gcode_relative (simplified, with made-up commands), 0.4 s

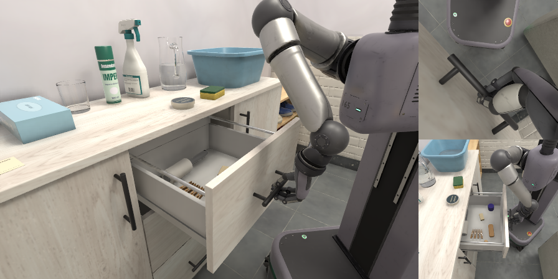R 304 28 655, 60 -60 -54, -38 38 -84, 0, tips 14 35 103, 18 44 106, 5 38 103, -10 43 101. Camera 522 487 1025, -9 -90 -43, -99 10 -1

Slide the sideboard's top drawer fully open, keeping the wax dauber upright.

G91 G1 X-18.0 Y17.7 Z-0.1 A0.0 B0.2 C0.3 S0.0
M100 (thumb) -0.9 0.0 0.7
M100 (ring) -0.2 0.4 1.0
